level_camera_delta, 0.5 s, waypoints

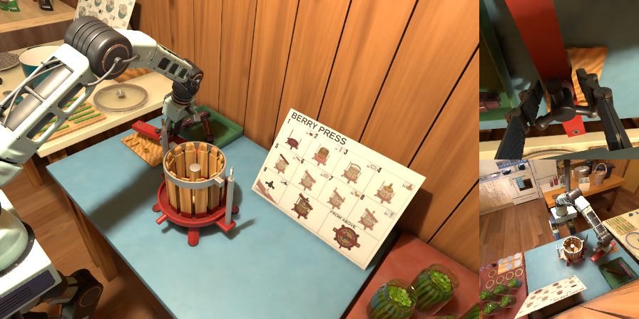R -196 701 905, -28 95 14, -48 -1 -88, 56. Base. Camera 787, 5 66 75, 100 -7 0

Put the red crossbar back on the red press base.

R500500500500500500464
